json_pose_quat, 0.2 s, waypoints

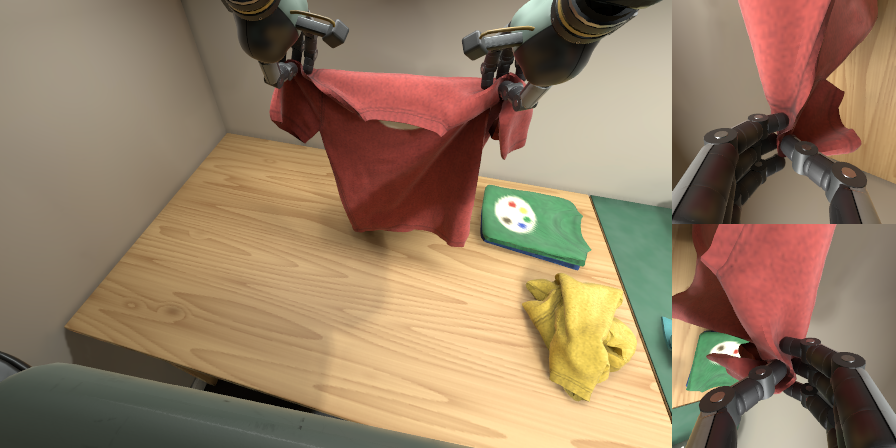R 571 -153 401, 66 1 -75, 72 30 63, 1, tips 0 -6 143, 23 5 145, 0 12 147, -23 4 145. L 570 158 403, 66 1 -75, -72 28 -63, 0, tips 0 6 143, 23 -5 145, 0 -11 147, -23 -4 145. Base. Head 10 52. Camera 128 13 600, 61 11 -79, 17 -99 0
{"right": {"position": [0.571, -0.153, 0.401], "rotation": [0.282, 0.552, 0.755, 0.211], "gripper": 0.001, "thumb": [0.000, -0.006, 0.143], "index": [0.023, 0.005, 0.145], "middle": [0.000, 0.012, 0.147], "ring": [-0.023, 0.004, 0.145]}, "left": {"position": [0.570, 0.158, 0.403], "rotation": [0.286, -0.562, 0.748, -0.207], "gripper": 0.000, "thumb": [0.000, 0.006, 0.143], "index": [0.023, -0.005, 0.145], "middle": [0.000, -0.011, 0.147], "ring": [-0.023, -0.004, 0.145]}, "base": [0.000, 0.000, 0.000], "head": [0.173, 0.906]}

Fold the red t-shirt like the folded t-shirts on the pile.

{"right": {"position": [0.588, -0.153, 0.429], "rotation": [0.303, 0.551, 0.743, 0.230], "gripper": 0.000, "thumb": [0.000, 0.000, 0.140], "index": [0.023, 0.004, 0.144], "middle": [0.000, 0.003, 0.144], "ring": [-0.023, 0.003, 0.144]}, "left": {"position": [0.587, 0.159, 0.431], "rotation": [0.308, -0.560, 0.736, -0.225], "thumb": [0.000, 0.001, 0.141], "middle": [0.000, -0.004, 0.145], "ring": [-0.023, -0.005, 0.145]}}
